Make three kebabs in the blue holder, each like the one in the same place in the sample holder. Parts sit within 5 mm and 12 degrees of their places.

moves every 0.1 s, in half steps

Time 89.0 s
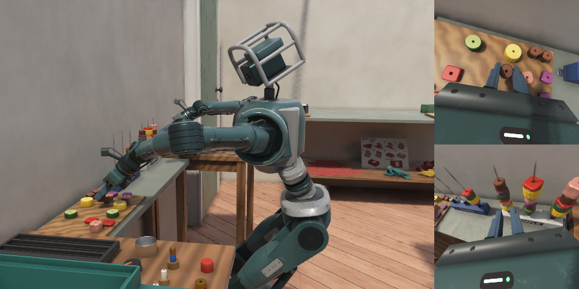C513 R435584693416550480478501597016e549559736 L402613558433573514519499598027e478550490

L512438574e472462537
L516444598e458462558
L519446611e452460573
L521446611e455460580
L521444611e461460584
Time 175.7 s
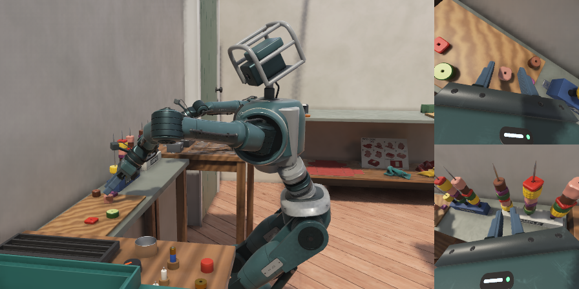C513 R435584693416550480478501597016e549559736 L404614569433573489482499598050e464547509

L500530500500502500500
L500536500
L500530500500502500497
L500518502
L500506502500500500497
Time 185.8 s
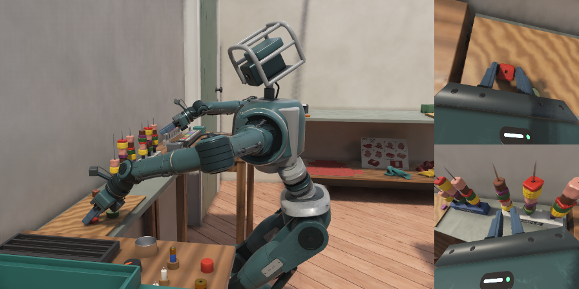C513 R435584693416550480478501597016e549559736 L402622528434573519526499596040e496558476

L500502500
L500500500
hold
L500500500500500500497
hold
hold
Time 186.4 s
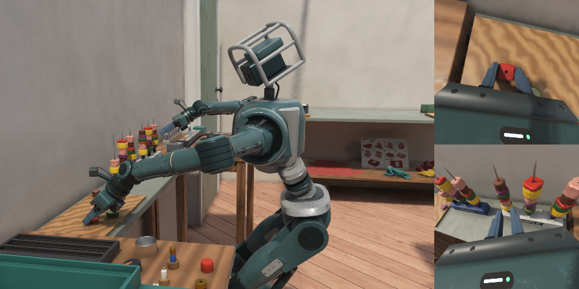C513 R435584693416550480478501597016e549559736 L402622528434573519526499596037e496558476

L500500500500500500497
hold
L500500500500500500497
hold
hold
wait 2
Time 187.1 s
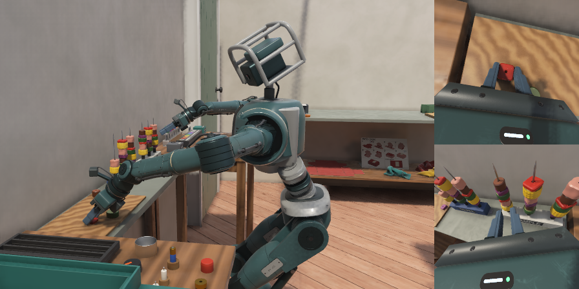C513 R435584693416550480478501597016e549559736 L402622528434573519526499596032e496558476

L500476500
L502450504
L504434523
L505432547
L506434577500498500500
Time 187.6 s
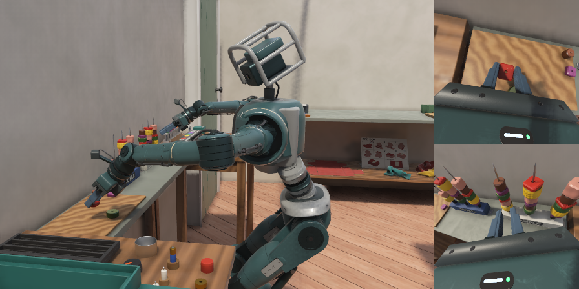C513 R435584693416550480478501597016e549559736 L402609534434573518526499597032e497556476

L510436600500496500500e450466531
L513440610e441456542
L513440610500498500500e438450552
L510440612500498500500
L511440610500496500500
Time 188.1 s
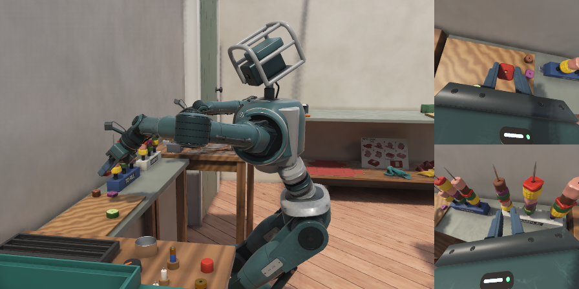C513 R435584693416550480478501597016e549559736 L405593563434573516523499597032e482545488

L512438612
L512438612500498500500e449444581
L512440612
L513440610500498500500
L513440610502498500500
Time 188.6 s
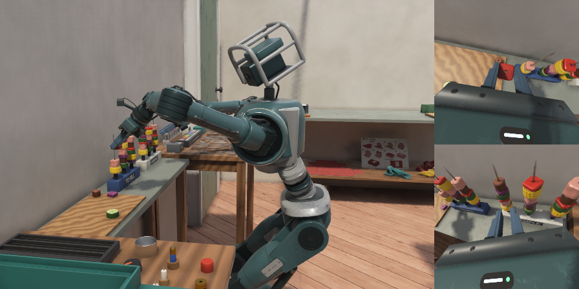C513 R435584693416550480478501597016e549559736 L409577591433573515521500598032e469532509

L511440608502498500500
L511450590500498500500e485462585
L509464567e493470566
L506478541
L501486524
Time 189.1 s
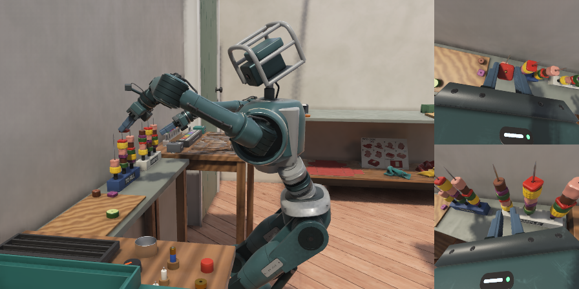C513 R435584693416550480478501597016e549559736 L411567610433573514519500598032e465524528

hold
hold
hold
hold
hold
L486502503500498500500
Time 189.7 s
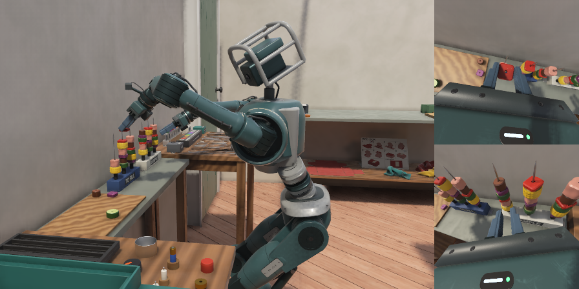C513 R435584693416550480478501597016e549559736 L411567610433573514520499598032e465524529

L471504505
L457504508
L455504509
L463504508
L475504505
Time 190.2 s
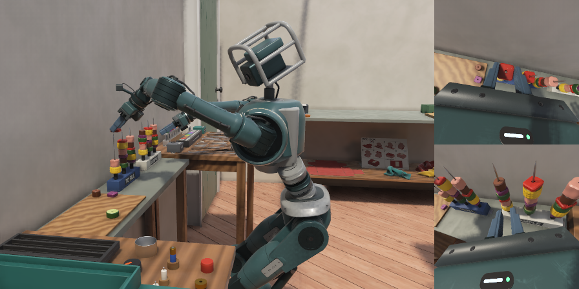C513 R435584693416550480478501597016e549559736 L402568612433573513519500598032e463526534

L486504503
L494510501
L498516500
L500524500
L500534500
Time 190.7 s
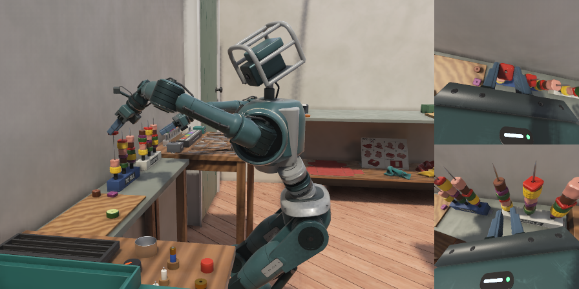C513 R435584693416550480478501597016e549559736 L400571613433573513519500598032e462528534

L500548500
L500566498
L500576500e490524501
L502576500
L502562500
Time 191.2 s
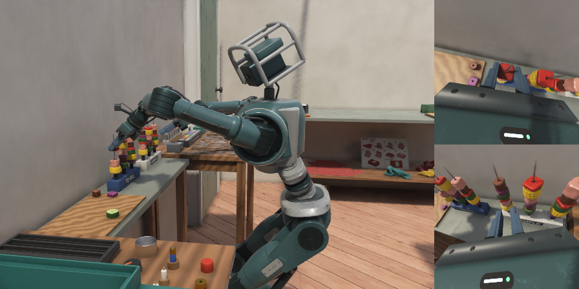C513 R435584693416550480478501597016e549559736 L400588612433573513519500598032e459534534

L502546500
L500530500
L500516500
hold
hold
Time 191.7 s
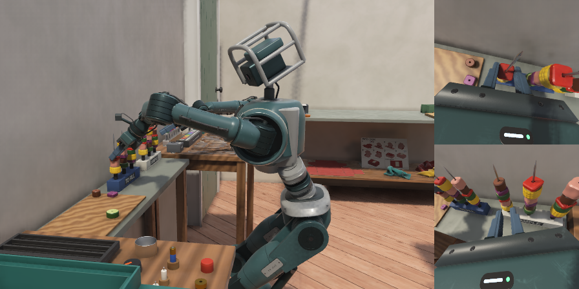C513 R435584693416550480478501597016e549559736 L400595612433573514519499598032e458538535

hold
L500498500500498500512
hold
hold
hold
L512498497
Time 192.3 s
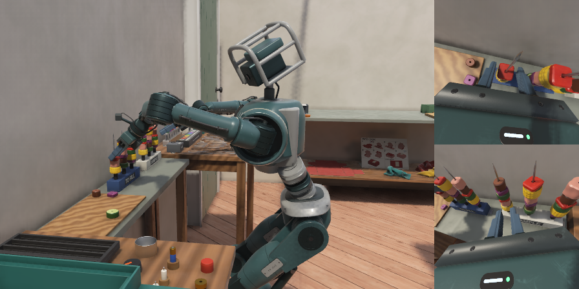C513 R435584693416550480478501597016e549559736 L400595612433573513518499598044e458538535

L535496494
L558494484
L569496471
L558504448e518488444
L534518421500500500500e524498422
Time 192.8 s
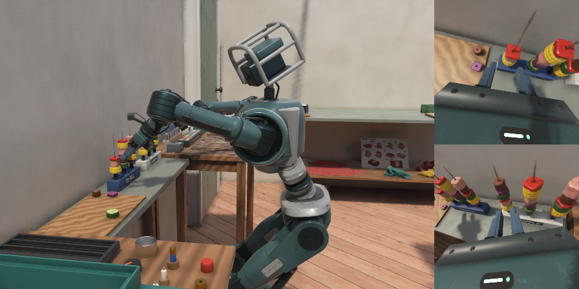C513 R435584693416550480478501597016e549559736 L414594606433573513518499598044e461535526

L513528397e530516403
L502536382e539528394
L501536379e549532393
L501536377e561534394
L501534377e571538399
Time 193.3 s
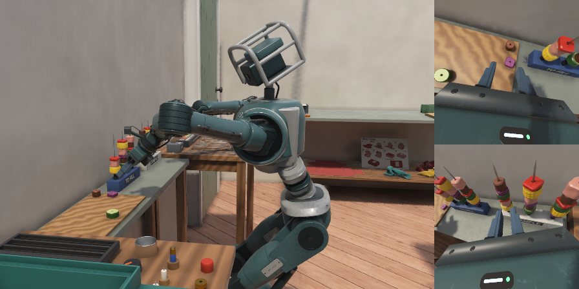C513 R435584693416550480478501597016e549559736 L415602577433573514519499598044e472541499

L499536375e578540408
L500536381e583550414
L500536385e584558426
L500530401
L500522424
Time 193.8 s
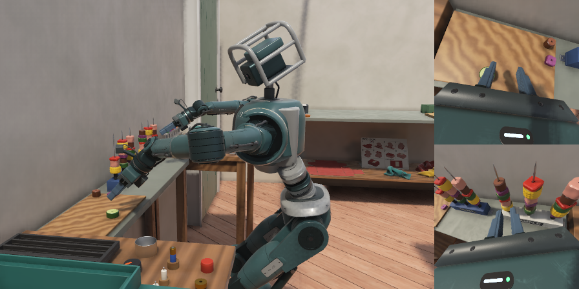C513 R435584693416550480478501597016e549559736 L415611547433573514519499598044e493554478

L500516446
L500510466
L500506482
hold
hold
